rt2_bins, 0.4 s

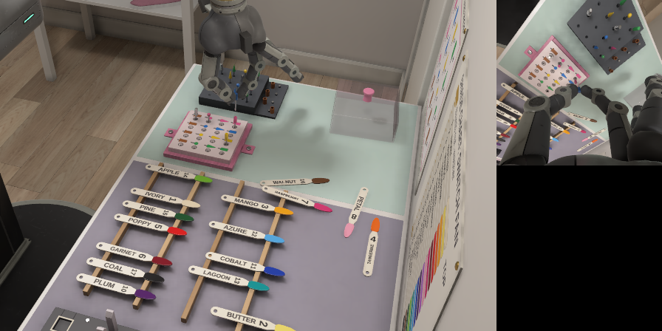R 556 118 102, 6 6 -100, 72 69 8, 3, tips 0 -14 176, 30 116 163, 0 12 179, -30 116 163. Base. Camera 799 -741 739, -18 71 -68, 96 26 3

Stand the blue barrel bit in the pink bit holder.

0 127 105 109 128 128 128 255 128 128 128 128 128 128 128 128 128 128 128 128 128 128 128
